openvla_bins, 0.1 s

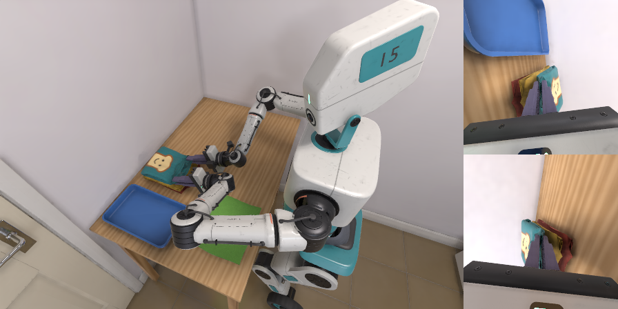R -198 25 1094, -86 2 50, 37 72 59, 7. L -243 115 1012, -86 2 50, -36 -72 -59, 7. Base. Camera 1662, -1 -68 -74

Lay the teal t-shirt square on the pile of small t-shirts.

129 129 128 128 128 128 8 129 129 128 128 128 128 13 128 128 128
